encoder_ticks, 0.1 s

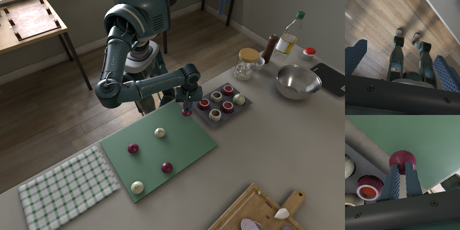R joints 58 71 -62 117 -99 93 -74, 384 -323 994, -1 0 -100, -89 -46 0, 11. L joints 126 43 -96 109 120 -99 66, 380 163 1231, 0 0 -100, 0 -100 0, 110. Torso joints 469. Base. Camera 557 -894 1748, -23 54 -81, 92 39 0
2710,2857,1348,3384,919,3106,1207,11,3476,2538,953,3283,3418,922,2804,110,469,0,0,2048

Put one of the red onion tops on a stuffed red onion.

2765,2753,1358,3353,924,3183,1294,9,3476,2538,953,3283,3418,922,2804,110,469,0,0,2048
